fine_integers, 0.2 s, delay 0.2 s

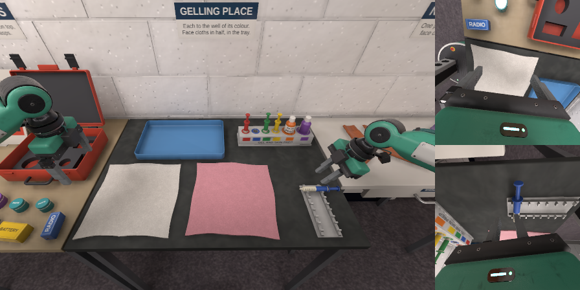R 528 -344 866, 5 39 -92, -99 -13 -11, 30. L 495 393 966, 0 0 -100, 100 1 0, 110. Base. Head 0 44. Camera 136 0 1386, 72 0 -70, 0 -100 0
52840,-34380,86638,-21092,18143,3161,2994,49512,39312,96612,22067,22325,-69,11000,0,0,0,9,7695

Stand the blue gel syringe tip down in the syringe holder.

50775,-35401,86591,-19345,19232,5201,2994,49515,39323,96614,22064,22321,-76,11000,-1,4,0,22,7688
